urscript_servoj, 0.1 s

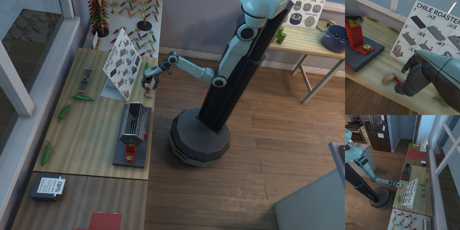R joints 59 -2 111 21 -72 -5, 415 -353 58, 24 15 -96, 66 -75 4, 27, tips 20 24 149, 20 88 150, 8 52 90, -13 48 80. Torso joints 687. Base. Camera 1278 371 1352, -51 -29 -81, -66 74 15
servoj([1.0281, -0.0316, 1.9298, 0.3585, -1.2508, -0.0888])
rq_move(196)
set_thumb([0.020, 0.024, 0.149])
set_index([0.020, 0.088, 0.150])
set_middle([0.008, 0.052, 0.090])
set_ring([-0.013, 0.048, 0.080])
set_torso([0.687])
set_base([0.000, 0.000, 0.0000])

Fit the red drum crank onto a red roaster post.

servoj([0.9659, -0.0118, 1.9457, 0.3054, -1.3014, -0.2860])
rq_move(195)
set_base([0.000, 0.000, -0.0006])
